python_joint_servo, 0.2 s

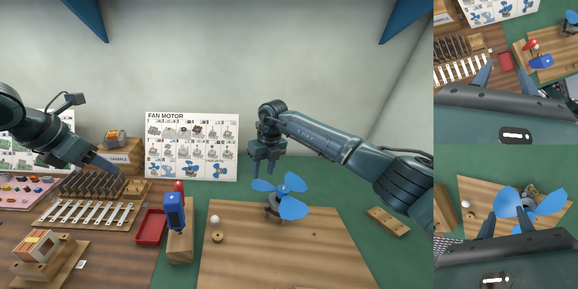R joints 80 18 -75 62 -103 97 19, 581 -124 185, -1 -1 -100, 39 -92 0, 44. L joints 127 78 -115 121 95 -66 13, 446 289 311, 44 -25 -86, -50 -86 0, 56. Torso joints 437. Base. Camera 119 5 586, 84 4 -54, 5 -100 0
right.servo_j([1.403, 0.316, -1.312, 1.078, -1.806, 1.689, 0.324])
right.gripper.move(0.044)
left.servo_j([2.217, 1.357, -2.004, 2.118, 1.665, -1.156, 0.236])
left.gripper.move(0.056)
torso.move(0.437)
base.move(0.000, 0.000, 0.000)

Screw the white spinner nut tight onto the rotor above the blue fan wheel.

right.servo_j([1.410, 0.183, -1.333, 0.958, -1.822, 1.656, 0.280])
